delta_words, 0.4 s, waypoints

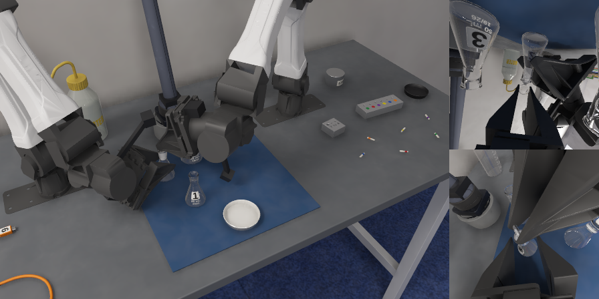R -130 580 628, 55 64 54, 70 1 -72, 44. L -125 531 625, -90 25 36, -37 -1 -93, 18. Camera 623, 0 66 75, 100 0 0

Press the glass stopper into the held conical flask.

R left 26 up 7 near 27 ccw 1 tipleft 2 open 8 L down 1 tipaway 0 open 14
